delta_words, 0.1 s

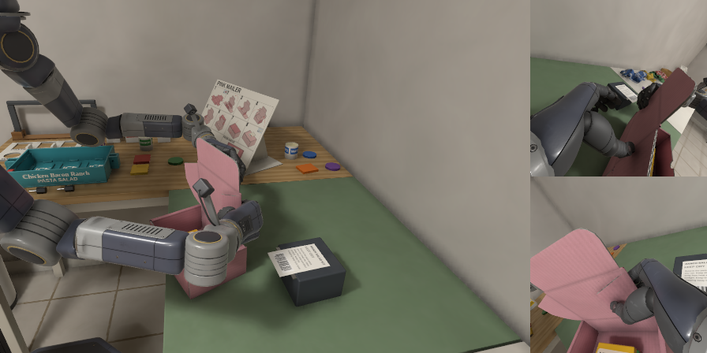R -58 401 624, -39 38 84, 89 -8 45, 4, tips 12 33 123, 20 52 124, 6 53 124, -12 57 120, -28 55 110. L -102 391 758, -4 42 -91, -99 12 10, 71, tips 14 -3 124, 21 -88 126, 4 -88 125, -13 -89 121, -28 -91 109. Base. Camera 554, 2 45 89, 100 -4 0

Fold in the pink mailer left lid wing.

R left 8 down 6 near 2 tipaway 1 tipright 5 close 4t498529487i500488494m499489493r500500500l501493498 L left 9 down 4 near 5 tipaway 1 tipright 5 open 5t502505500i500500500m500500500r500500500l500500500 B500500500
